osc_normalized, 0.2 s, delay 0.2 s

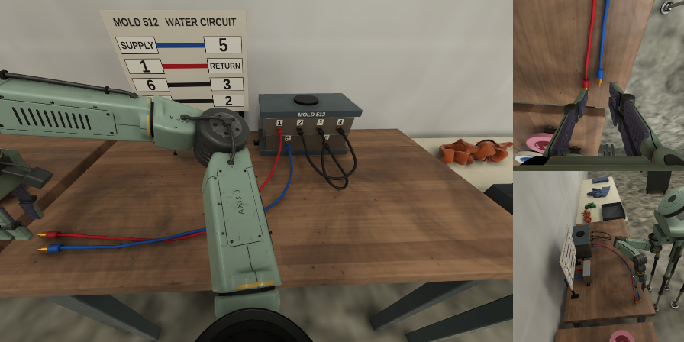R 470 448 107, -2 24 -97, -100 -9 0, 36. Base. Head -2 40. Camera 241 -3 417, 76 -3 -64, -4 -100 0

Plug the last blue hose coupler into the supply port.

[-0.020, -0.018, -0.166, 0.001, -0.002, -0.035, 0.41, 0.000, 0.000, 0.000, 0.000, 0.000]
